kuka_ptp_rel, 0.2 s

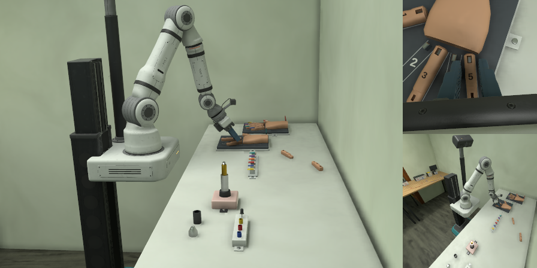R joints -47 26 140 34 -24 -13, 406 299 52, 53 24 -81, 41 -91 0, 22. Torso joints 494. Base. Camera 561 -1678 581, -15 96 -25, 99 14 -4

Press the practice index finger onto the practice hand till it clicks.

PTP_REL {A1 1.99, A2 -2.73, A3 0.30, A4 -3.74, A5 2.40, A6 -0.07}
GRIP(32.4)
